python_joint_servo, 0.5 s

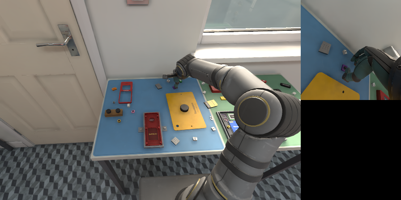R joints 46 27 56 98 -46 34 36, 572 -1 824, 0 0 -100, 100 -8 0, 15, tips 14 20 90, 14 59 92, 5 36 62. Torso joints 356. Base. Head -3 48. Camera 18 155 1327, 67 -4 -74, -5 -100 0
arm.servo_j([0.796, 0.471, 0.971, 1.715, -0.810, 0.602, 0.626])
arm.gripper.move(0.015)
arm.move_thumb(0.014, 0.020, 0.090)
arm.move_index(0.014, 0.059, 0.092)
arm.move_middle(0.005, 0.036, 0.062)
torso.move(0.356)
base.move(0.000, 0.000, 0.000)
head.move(-0.053, 0.839)

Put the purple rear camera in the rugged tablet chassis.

arm.servo_j([0.951, 0.612, 1.137, 1.702, -0.731, 0.586, 0.219])
arm.gripper.move(0.016)
arm.move_middle(0.005, 0.037, 0.061)
head.move(-0.056, 0.839)
